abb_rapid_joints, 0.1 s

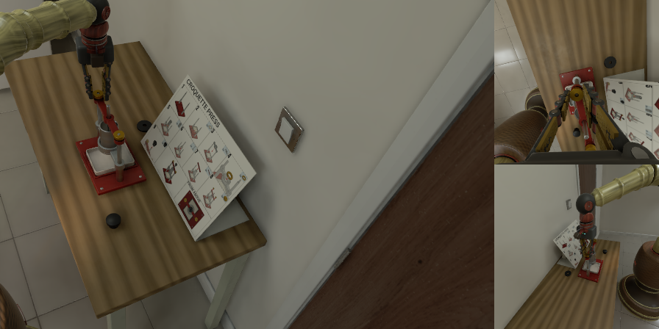R joints -30 23 18 63 0 75 139, 620 347 1015, 0 0 -100, 95 -32 0, 27. Torso joints 82. Base. Camera 203 -582 1944, 52 40 -75, 77 -61 20
MoveAbsJ [-30.4,23.2,17.9,63.4,0.1,75.1,138.9], vmax, fine, tool0;
g_MoveTo 27.3;
Set_torso [82.1];
Set_base [0.0,0.0,0.0];

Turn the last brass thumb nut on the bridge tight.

MoveAbsJ [-30.4,23.2,17.8,63.5,0.0,75.1,161.0], vmax, fine, tool0;
g_MoveTo 37.5;
